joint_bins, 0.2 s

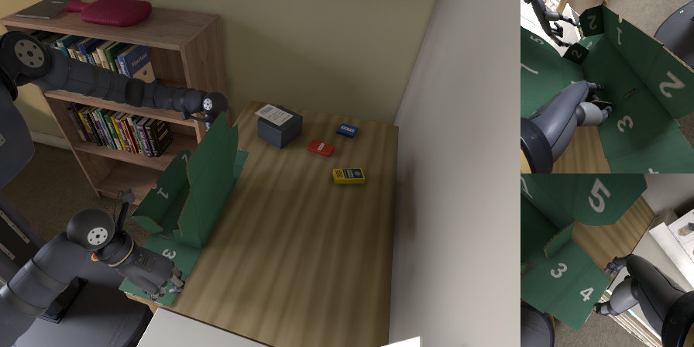R joints 48 26 -61 108 36 -94 56, 488 -64 832, -23 -3 -97, 97 12 -23, 67, tips 15 6 125, 24 87 125, 6 88 125, -10 40 66, -21 39 60. L joints 22 46 -18 92 79 -84 -80, 493 309 794, 18 8 -98, 2 100 8, 23, tips 17 -54 120, 19 -117 119, 3 -66 121, -13 -81 122, -27 -90 109. Torso joints 661. Base. Camera 802 -321 1505, -19 68 -71, 97 26 -1

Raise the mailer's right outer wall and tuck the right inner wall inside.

128 128 129 129 129 127 128 178 128 128 128 128 129 128 128 128 128 128 128 128 128 128 128 128 128 128 128 128 128 128 20 128 128 128 128 128 128 128 128 128 128 128 128 128 128 128 128 128 128 128
